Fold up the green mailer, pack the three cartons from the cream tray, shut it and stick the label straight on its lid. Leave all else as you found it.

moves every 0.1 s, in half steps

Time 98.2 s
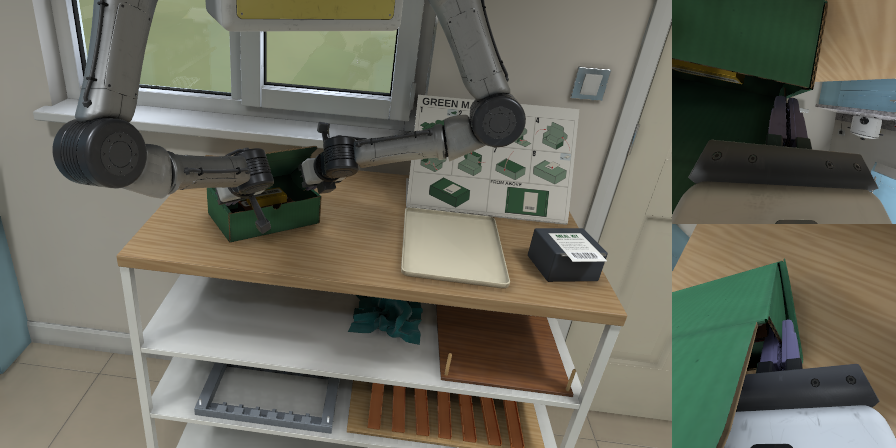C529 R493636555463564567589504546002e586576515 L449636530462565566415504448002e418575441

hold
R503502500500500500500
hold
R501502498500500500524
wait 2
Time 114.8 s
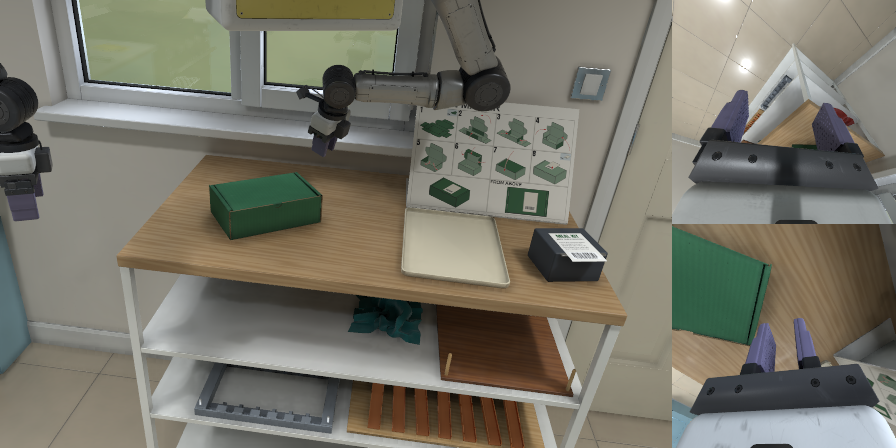C529 R501620571485594530555483581026e590570559 L373613466499600500466500594080e339493467

B498496468
B497495456
B497493446
B497492438
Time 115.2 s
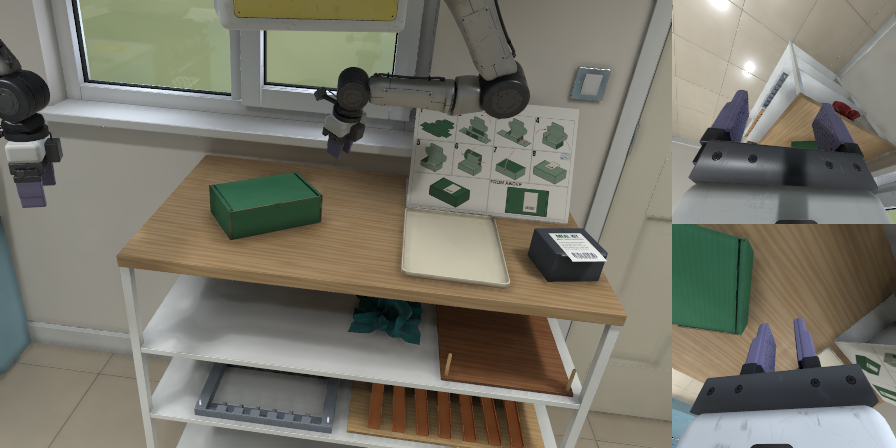C529 R512620568489594532565483574026e599570546 L372613480499600500478500598080e338493486

B497491431
B497491426
B497490425
B498490425
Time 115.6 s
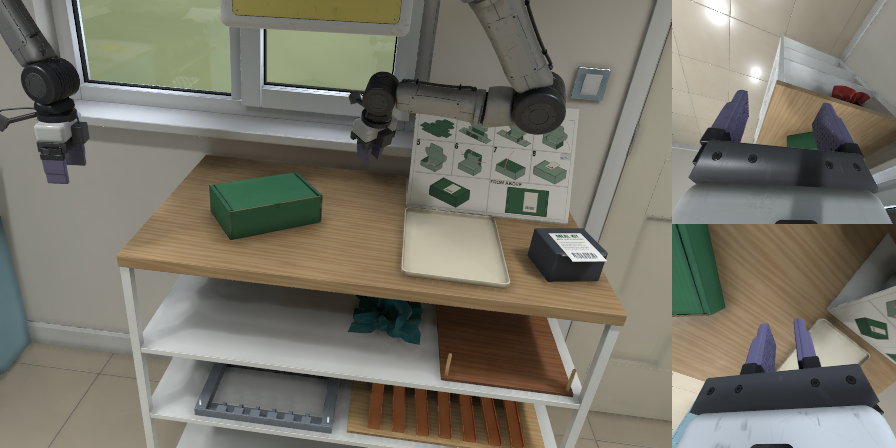C529 R531620561496594533580483558026e610570520 L375613506499600500500500600080e343493519

B499490428
B500491434
L500500500 B500492441
B500494451
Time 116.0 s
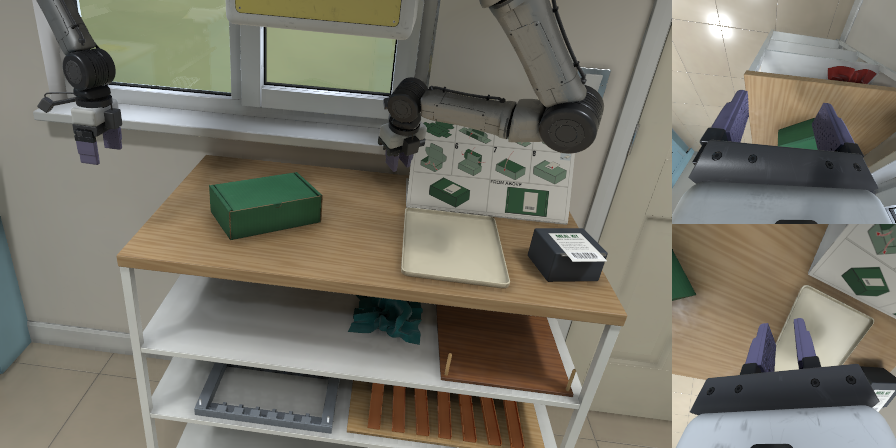C529 R547620553503594534590483540026e616570496 L383614530499600500520500598080e355493549

B500495462
B500497474
B501499486
hold
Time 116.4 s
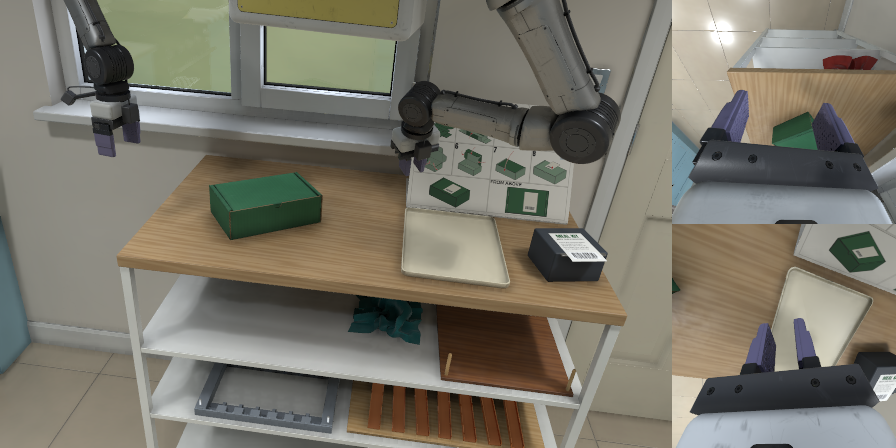C529 R553620548506594533593483532026e617570486 L388614540499600500529500596080e361493562

hold
hold
hold
hold
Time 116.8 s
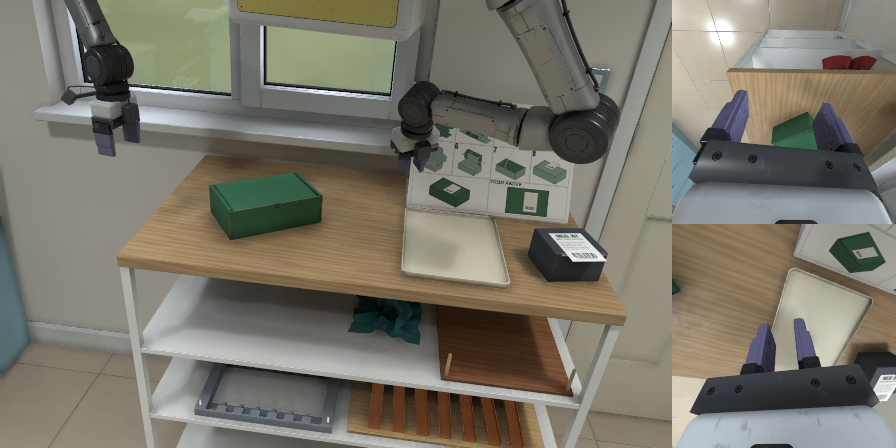C529 R553620548506594533593483533026e617570486 L388614540499600500529500596080e361493562

hold
R500506500 L500506500
R500520500e500518500 L500520500e500520500
R500536500e500536500 L500536500e500536500
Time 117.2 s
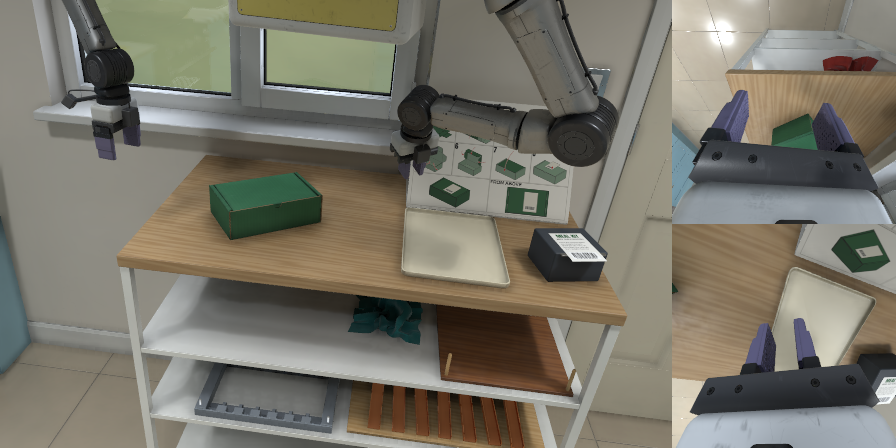C529 R553623548506594533593483533026e617571486 L387617540499600500529500596080e361495561

R500546500e500544500 L500546500e500546497
R500548500e498542499 L502548501e498548493
R500544500e498540499 L500544500e498544496
R500536500e500538500 L500536500e502536504
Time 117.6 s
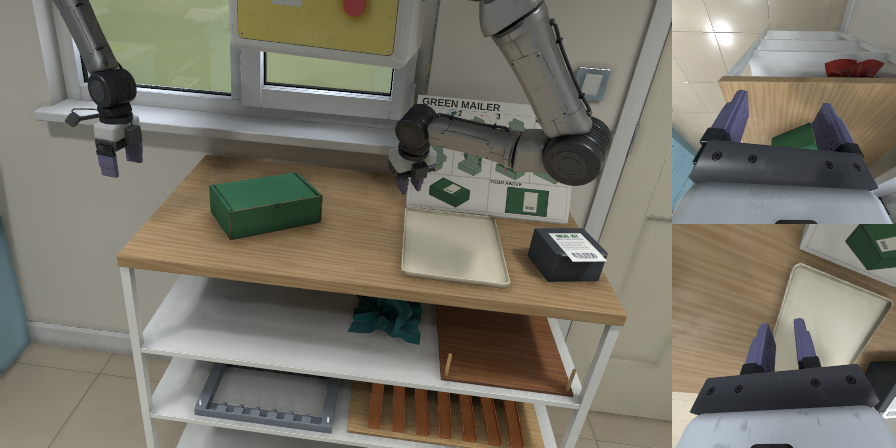C529 R553633548506594533593483532026e616580486 L388627540499600500529500596080e360505560

R500520500e503534502 L500520500e506522512
hold
hold
hold
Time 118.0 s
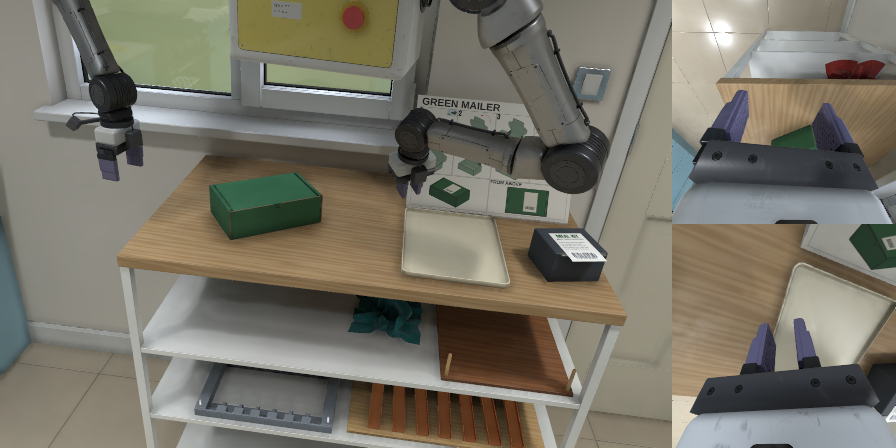C529 R553635548506594533593483532026e617585486 L388628540499600500529500596080e361508562

hold
R500502500
R517500483506496495500
R550500452516486485500
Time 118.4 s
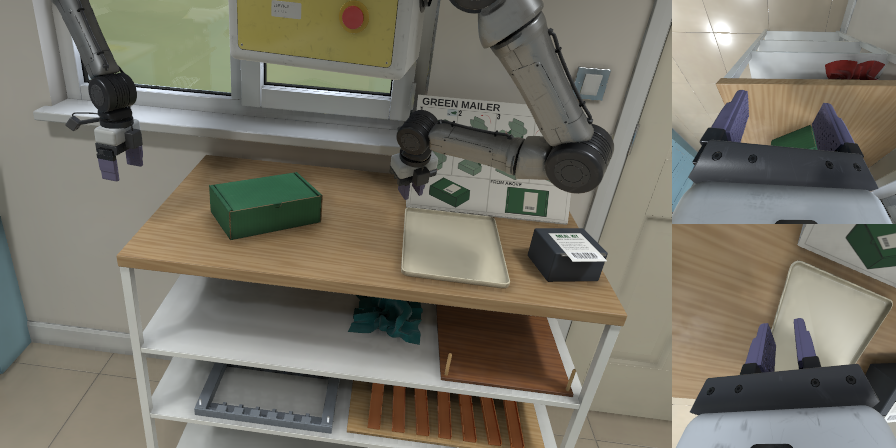C529 R555635546508593537592479534026e618584484 L387628540499600500529500596080e361508562

R573500427524480478500
R579496424527480477500
R575496426528480476500
R575496426528478476500
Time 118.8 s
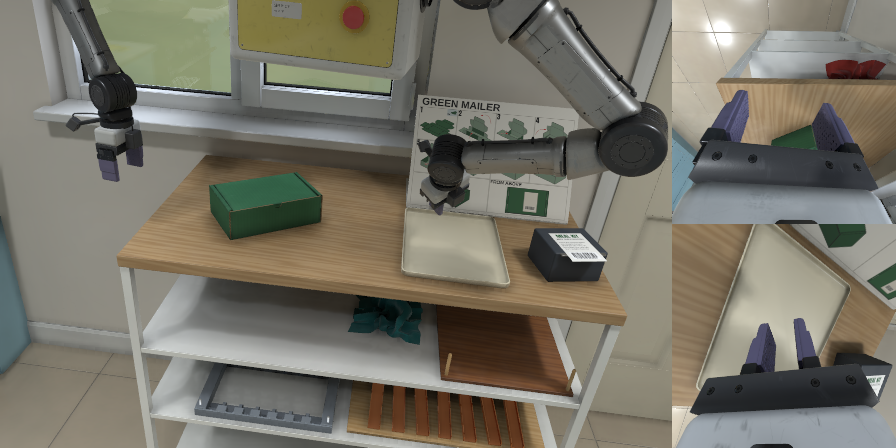C529 R572634529516581556580456541026e630568469 L388628540499600500529500596080e361508562

R576496427528478476500e543418455
R577496425528478476500e537422467
R575496426527480477500
R573496425527480477500
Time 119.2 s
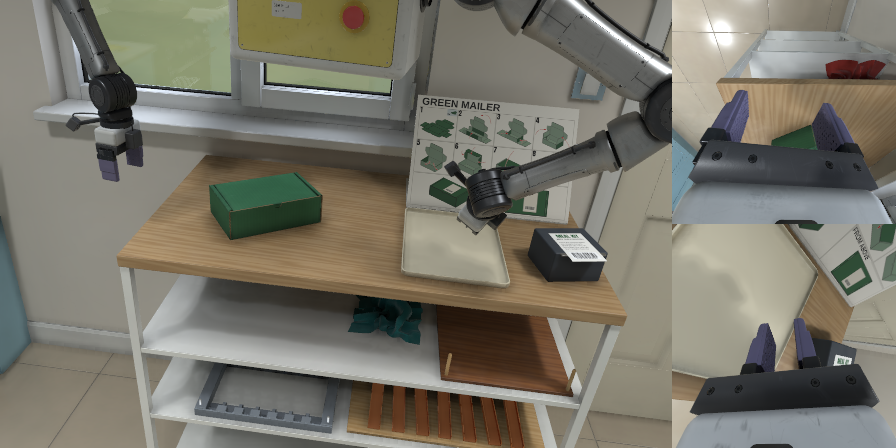C529 R589633512518565574563435542026e638551460 L388628540499600500529500596080e361508562

R573496427528478476500
R573494427528478476500
R573494425528480476500
R571494423528480476500
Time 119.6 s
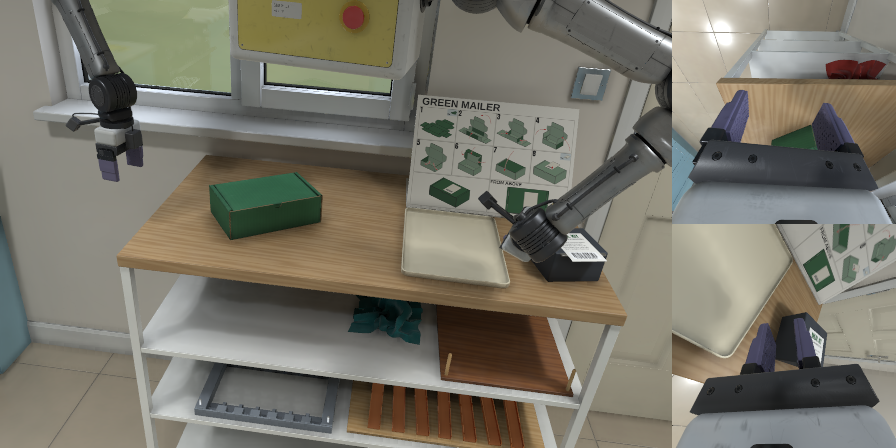C529 R605632496515545588544417535026e641542457 L388628540499600500529500596080e361508562

R571494423528480476500
R570494425527480477500
R570496425525480476500
R571496423526480475500
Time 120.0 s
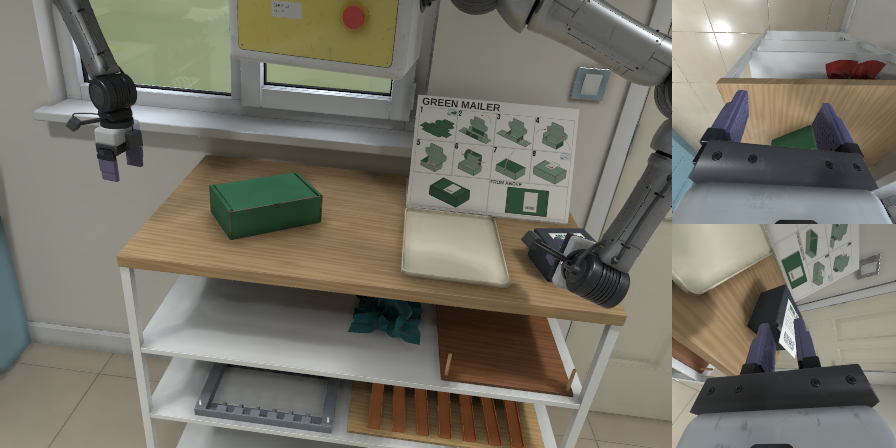C529 R621631479506524597523405522026e639542454 L388628540499600500529500596080e361508562

R575502436528480476500
R579514457529478474500
R575530496528480476500
R565546540521486481500
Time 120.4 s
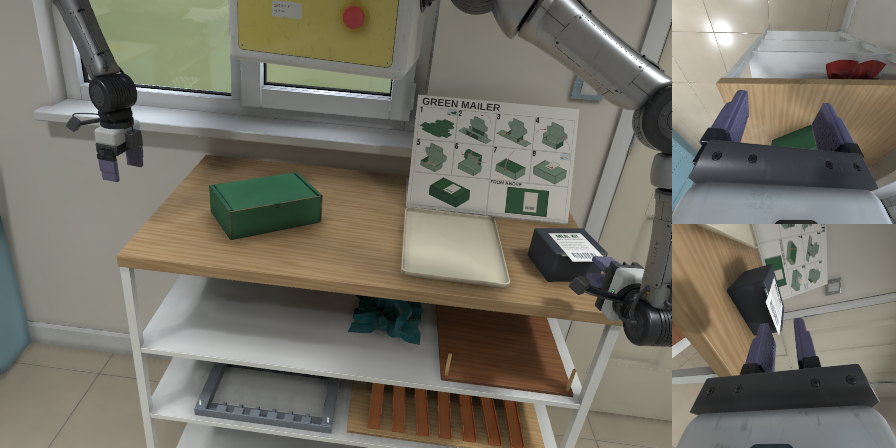C529 R637635473492504600504400504026e633554451 L388628540499600500529500596080e361508562

R544544558514494488500
R521526543
R505512521
hold
